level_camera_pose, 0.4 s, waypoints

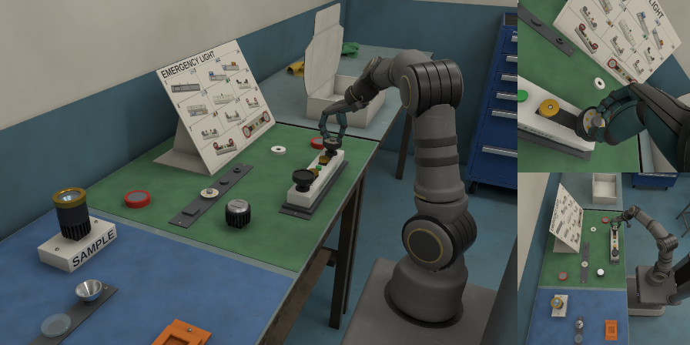R 203 483 1119, 1 100 0, -75 1 66, 24, tips 12 21 104, 20 57 105, 5 57 105. Base. Camera 1357, 1 47 88, 100 -1 0
R551621530501600500425501566024t500500500i500500500m500500500 B500500500

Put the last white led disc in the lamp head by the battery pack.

R518621513501600501423500564028t500498500i500502500m500503500
